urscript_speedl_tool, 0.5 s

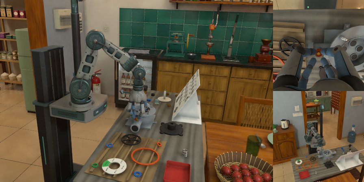R 22 600 1256, 0 100 0, 86 0 51, 26, tips 0 -22 158, 23 0 157, 0 23 157, -24 0 157. Base. Camera 705, 1 34 94, 100 -3 0

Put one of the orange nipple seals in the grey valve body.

speedl(in_tool([0.001, 0.002, 0.009, 0.00, 0.00, 0.00]), a=5)
rq_move(227)
set_thumb([0.000, 0.001, 0.000])
set_index([-0.001, 0.000, 0.000])
set_middle([0.000, -0.001, 0.000])
set_ring([0.002, 0.000, 0.000])
set_base([0.000, 0.000, 0.000])
